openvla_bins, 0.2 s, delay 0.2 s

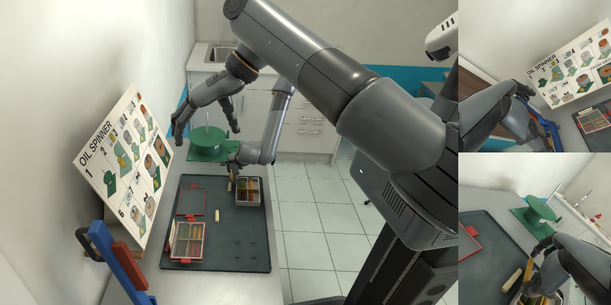R 17 91 1219, -5 79 61, -21 -61 77, 33, tips 16 11 124, 26 78 125, 6 44 73, -13 40 65. L -44 -47 606, -3 81 59, 98 -8 16, 96, tips 17 13 122, 29 -106 123, 6 -107 125, -18 -107 121. Camera 859, 3 -81 -59

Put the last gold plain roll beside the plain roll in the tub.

148 128 125 129 142 139 85 128 128 128 128 128 128 128 128 128 128 128 128 128 128 128 128 128 128 255 128 128 128 128 128 128 128 128 128 128 128 128
